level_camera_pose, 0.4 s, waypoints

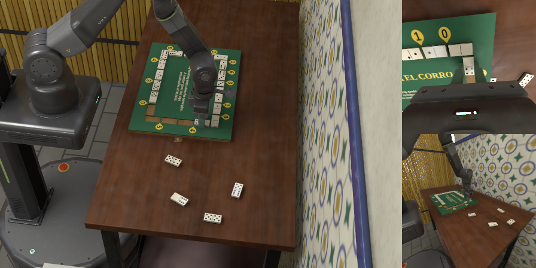R 23 1343 1241, 0 100 0, -12 0 -99, 23. Base. Camera 1373, 1 75 66, 100 -1 0
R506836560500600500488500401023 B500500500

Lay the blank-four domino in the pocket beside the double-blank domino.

R506836560500600500488500401039
